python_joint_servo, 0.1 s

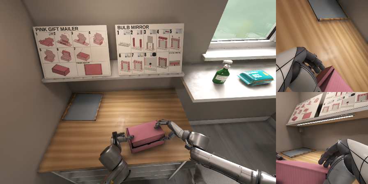R joints 14 47 -62 96 16 13 60, 498 -112 867, 2 76 -64, 83 35 43, 60, tips 11 7 134, 25 82 136, 6 84 136, -11 94 131. L joints -13 11 -42 112 -26 -61 145, 468 84 862, 60 -63 -49, -32 -75 57, 64, tips 12 -11 134, 25 -90 135, 7 -91 135, -11 -91 131. Torso joints 872. Base. Head 2 45. Camera 134 2 1574, 71 3 -70, 4 -100 0
right.servo_j([0.237, 0.828, -1.079, 1.679, 0.271, 0.235, 1.055])
right.gripper.move(0.060)
right.move_thumb(0.011, 0.007, 0.134)
right.move_index(0.025, 0.082, 0.136)
right.move_middle(0.006, 0.084, 0.136)
right.move_ring(-0.011, 0.094, 0.131)
left.servo_j([-0.220, 0.195, -0.729, 1.957, -0.453, -1.069, 2.525])
left.gripper.move(0.064)
left.move_thumb(0.012, -0.011, 0.134)
left.move_index(0.025, -0.090, 0.135)
left.move_middle(0.007, -0.091, 0.135)
left.move_ring(-0.011, -0.091, 0.131)
torso.move(0.872)
base.move(0.000, 0.000, 0.000)
head.move(0.040, 0.780)

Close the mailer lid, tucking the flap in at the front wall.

right.servo_j([0.235, 0.832, -1.076, 1.688, 0.271, 0.230, 1.056])
right.gripper.move(0.061)
right.move_thumb(0.011, 0.006, 0.134)
right.move_index(0.025, 0.083, 0.136)
right.move_middle(0.006, 0.085, 0.136)
right.move_ring(-0.011, 0.096, 0.131)
left.servo_j([-0.219, 0.194, -0.730, 1.953, -0.456, -1.068, 2.524])
left.gripper.move(0.063)
